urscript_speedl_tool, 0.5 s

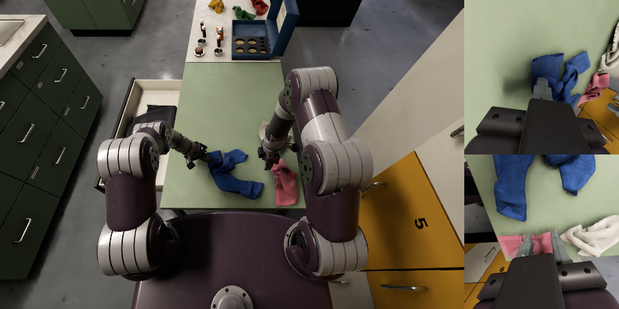R 147 787 410, 0 100 0, -12 0 99, 38. L -107 883 473, 58 82 1, 82 -58 0, 0. Base. Head 0 60. Camera 1028, 0 87 50, 100 0 0

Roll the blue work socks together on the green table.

speedl(in_tool([-0.026, 0.047, -0.031, 0.01, -0.01, 0.71]), a=5) # right
rq_move(152) # right
speedl(in_tool([0.000, 0.000, 0.000, 0.00, 0.00, 0.00]), a=5) # left
rq_move(255) # left
set_base([0.000, 0.000, 0.000])
set_head([0.00, 0.00])
